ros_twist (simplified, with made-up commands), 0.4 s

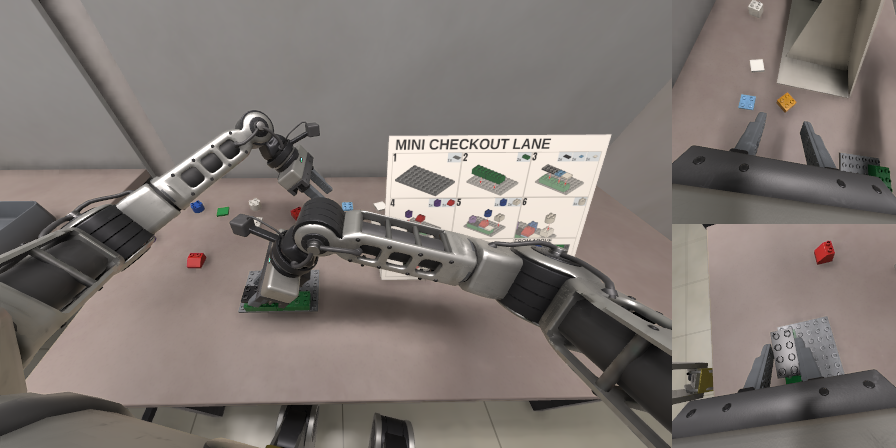R 293 193 70, -12 57 -81, 98 20 0, 31. L 542 119 106, 11 -64 -76, -99 -17 0, 48. Base. Camera 119 15 456, 68 13 -72, 19 -98 0

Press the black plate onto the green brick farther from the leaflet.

right_twist: {linear: {x: 0.004, y: 0.017, z: -0.035}, angular: {x: 0.00, y: 0.00, z: 0.02}}
right_gripper: {position: 0.021}
left_twist: {linear: {x: 0.000, y: 0.000, z: 0.000}, angular: {x: 0.00, y: 0.00, z: 0.00}}
left_gripper: {position: 0.048}
cmd_vel: {linear: {x: 0.000, y: 0.000}, angular: {z: 0.000}}
